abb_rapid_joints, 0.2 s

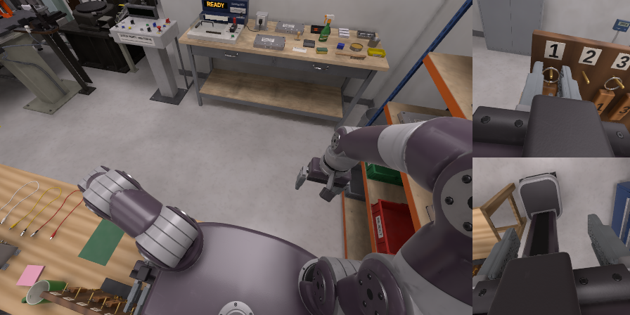R joints -8 -3 12 129 0 42 8, 314 -151 1271, 0 0 -100, 0 -100 0, 94. L joints 73 78 34 113 99 -75 44, -126 308 1068, -100 1 -8, 1 100 -2, 23. Torso joints 938. Base. Camera 9 21 1803, 55 15 -82, 26 -97 0
T_ROB_R: MoveAbsJ [-8.3,-3.2,12.0,129.0,0.0,42.3,8.3], vmax, fine, tool0;
T_ROB_R: g_MoveTo 94.0;
T_ROB_L: MoveAbsJ [72.8,78.0,34.1,113.0,98.7,-74.8,43.7], vmax, fine, tool0;
T_ROB_L: g_MoveTo 23.3;
Set_torso [938.3];
Set_base [0.0,0.0,0.0];

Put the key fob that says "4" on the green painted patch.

T_ROB_R: MoveAbsJ [-8.3,-3.2,12.0,129.0,0.0,42.3,8.2], vmax, fine, tool0;
T_ROB_L: MoveAbsJ [66.3,77.3,33.3,113.3,104.2,-70.4,41.5], vmax, fine, tool0;
T_ROB_L: g_MoveTo 0.0;
Set_base [0.2,0.0,0.0];
